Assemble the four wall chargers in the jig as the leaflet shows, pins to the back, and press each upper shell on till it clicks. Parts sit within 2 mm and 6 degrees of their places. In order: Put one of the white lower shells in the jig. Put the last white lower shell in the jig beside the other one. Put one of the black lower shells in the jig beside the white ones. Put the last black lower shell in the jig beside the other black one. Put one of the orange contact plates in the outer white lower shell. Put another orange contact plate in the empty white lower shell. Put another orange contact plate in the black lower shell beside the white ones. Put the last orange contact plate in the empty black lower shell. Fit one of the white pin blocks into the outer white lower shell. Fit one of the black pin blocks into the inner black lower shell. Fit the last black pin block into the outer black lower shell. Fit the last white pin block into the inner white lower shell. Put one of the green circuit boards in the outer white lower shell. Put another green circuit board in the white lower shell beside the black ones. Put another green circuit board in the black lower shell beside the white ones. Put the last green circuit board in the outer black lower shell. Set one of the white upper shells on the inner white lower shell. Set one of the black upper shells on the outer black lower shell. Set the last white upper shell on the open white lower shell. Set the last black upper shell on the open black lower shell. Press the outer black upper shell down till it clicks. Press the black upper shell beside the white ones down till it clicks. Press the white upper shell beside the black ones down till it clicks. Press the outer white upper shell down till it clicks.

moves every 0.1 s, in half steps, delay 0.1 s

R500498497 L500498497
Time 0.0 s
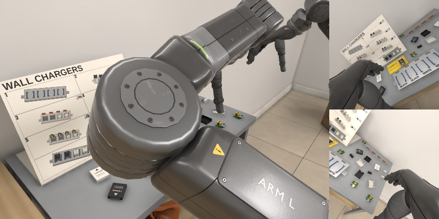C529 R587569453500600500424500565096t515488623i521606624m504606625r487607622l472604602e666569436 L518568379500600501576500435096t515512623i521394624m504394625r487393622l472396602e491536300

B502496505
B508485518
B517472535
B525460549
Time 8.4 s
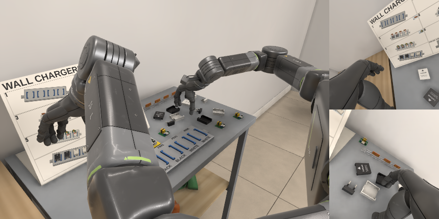C529 R521622470500600500443500582066t515506625i524587626m506588625r490540567l479539559e607574485 L453583355500600500591500458096t515512623i521394624m504394625r487393622l472396602e498557272

hold
R487480499e486486498
R473470500
R463486499500498500500
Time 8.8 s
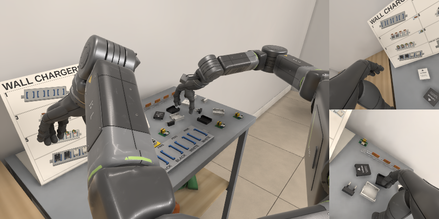C529 R520620470500600500443500582066t515506625i524587626m506588625r490540567l479539559e606573485 L453583355500600500591500458096t515512623i521394624m504394625r487393622l472396602e498557272

R466518500
R478524501
hold
L503496500
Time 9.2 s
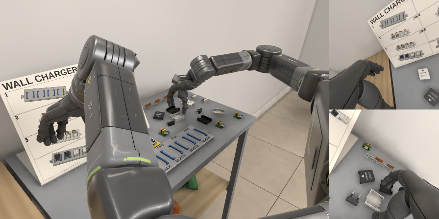C529 R514622470500600500442500581066t515506625i524587626m506588625r490540567l479539559e600573484 L453583355500600500591500458096t515512623i521394624m504394625r487393622l472396602e498557272

hold
hold
R500520500t500505500i500496500m500495500
R500542500
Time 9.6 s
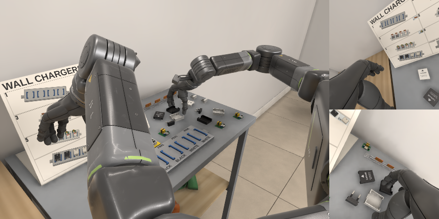C529 R514622470500600500442500581066t515506625i524587626m506588625r490540567l479539559e600573484 L453583355500600500591500458096t515512623i521394624m504394625r487393622l472396602e498557272

R502548499i500496500m500495500
R502534499t500504500i500496500m500495500
R502516499498498501500t500504500i500495500m500495500
Rt500504500i500495500m500496501
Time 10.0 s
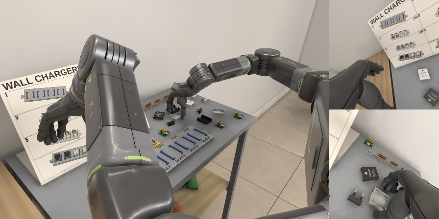C529 R513629470500600501442499581053t515512625i523582626m506578624r490540567l479539559e600576484 L453583355500600500591500458096t515512623i521394624m504394625r487393622l472396602e498557272

Rt500504500i500495500m501497502
Rt500504500i500495500m500498502
Rt500504500i500495500m500498502
Rt500504500i500494500m500497501
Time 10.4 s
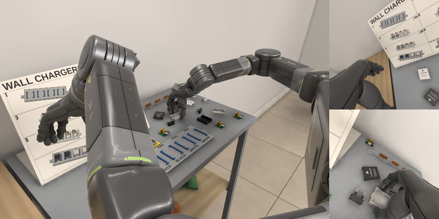C529 R513631470500600500441500581041t515517625i523575626m506572625r490540567l479539559e600577484 L452583355500600500591500458096t515512623i521394624m504394625r487393622l472396602e498558272

Rt499500500i500501500m500501500
R503484498t500493500i500509500m500511500
R503470498t500486499i500515499m500520499
R502460499t500488500i500512500m500515500
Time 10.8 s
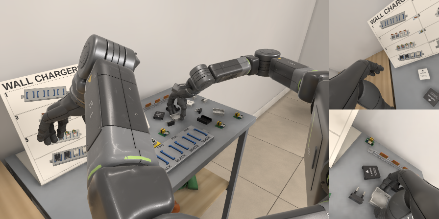C529 R514629470500600499441500581048t515514625i524578626m506578626r490540567l479539559e601576484 L453583355500600500591500458096t515512623i521394624m504394625r487393622l472396602e498557272

R502458499t500494500m500507500e496478498
R502458499
R502458499m500499500
R502470499
